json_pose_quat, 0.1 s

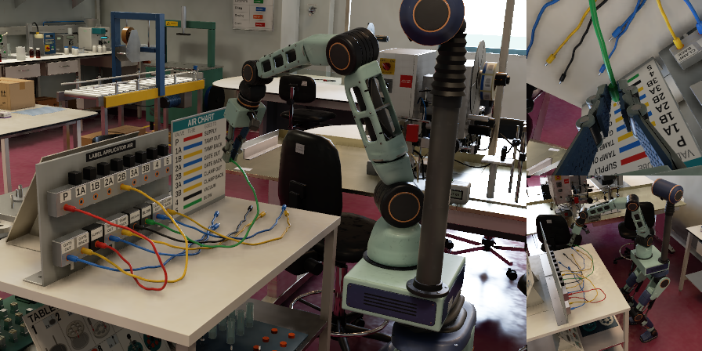R 576 -171 236, 39 -21 -90, 46 89 -1, 13. Base. Camera -333 1477 678, 42 -87 -26, -89 -45 3
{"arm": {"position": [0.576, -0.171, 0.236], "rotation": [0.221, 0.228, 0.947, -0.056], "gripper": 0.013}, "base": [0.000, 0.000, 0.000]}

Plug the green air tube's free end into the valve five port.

{"arm": {"position": [0.601, -0.116, 0.233], "rotation": [0.231, 0.136, 0.963, -0.033], "gripper": 0.000}}
